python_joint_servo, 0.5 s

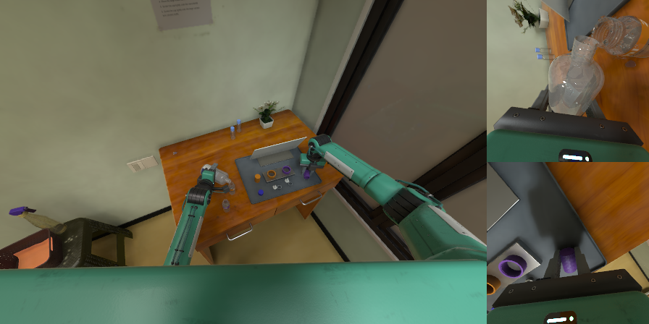R joints 44 34 -56 65 -124 80 31, 646 -335 17, -4 1 -100, -14 -99 0, 27. L joints -2 -2 -11 96 -3 -31 87, 627 126 70, 88 -16 -44, -42 16 -89, 60. Torso joints 725. Base. Head -1 52. Camera 130 -3 777, 62 -1 -79, -2 -100 0
right.servo_j([0.768, 0.597, -0.982, 1.130, -2.159, 1.393, 0.536])
right.gripper.move(0.027)
left.servo_j([-0.031, -0.037, -0.195, 1.680, -0.057, -0.540, 1.511])
left.gripper.move(0.060)
torso.move(0.725)
base.move(0.000, 0.000, 0.000)
head.move(-0.019, 0.903)

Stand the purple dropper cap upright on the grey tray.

right.servo_j([0.769, 0.597, -0.982, 1.129, -2.159, 1.393, 0.536])
right.gripper.move(0.022)
left.servo_j([-0.039, -0.051, -0.192, 1.681, -0.109, -0.514, 1.493])
left.gripper.move(0.055)
